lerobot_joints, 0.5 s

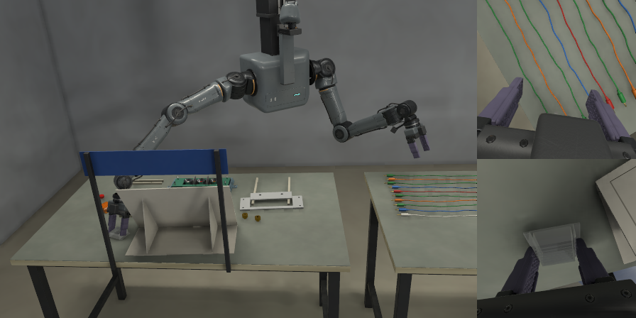R joints 61 79 -128 35 -9 27 139, 271 -922 21, 27 -33 -91, 78 62 0, 53. L joints 19 6 20 104 -4 -99 3, 554 434 150, 39 15 -91, 34 -94 0, 94. Torso joints 430. Base. Camera 1844 -1011 958, -84 35 -40, 41 91 -7
{"right_j1.pos": 60.6, "right_j2.pos": 79.0, "right_j3.pos": -128.3, "right_j4.pos": 35.5, "right_j5.pos": -9.3, "right_j6.pos": 27.2, "right_j7.pos": 138.7, "right_grip.pos": 56, "left_j1.pos": 18.6, "left_j2.pos": 5.9, "left_j3.pos": 20.5, "left_j4.pos": 104.5, "left_j5.pos": -4.3, "left_j6.pos": -99.1, "left_j7.pos": 2.8, "left_grip.pos": 100, "t1.pos": 430.4, "forward.pos": 0.0, "left.pos": 0.0, "turn_left.pos": 0.0}

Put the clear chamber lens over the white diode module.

{"right_j1.pos": 78.0, "right_j2.pos": 97.4, "right_j3.pos": -113.7, "right_j4.pos": 56.5, "right_j5.pos": -37.7, "right_j6.pos": 14.2, "right_j7.pos": 102.5, "right_grip.pos": 47, "left_j1.pos": 18.3, "left_j2.pos": 5.8, "left_j3.pos": 20.5, "left_j4.pos": 104.1, "left_j5.pos": -4.3, "left_j6.pos": -98.4, "left_j7.pos": 2.7, "left_grip.pos": 100, "t1.pos": 435.0, "forward.pos": -0.2, "left.pos": 0.1, "turn_left.pos": 0.0}
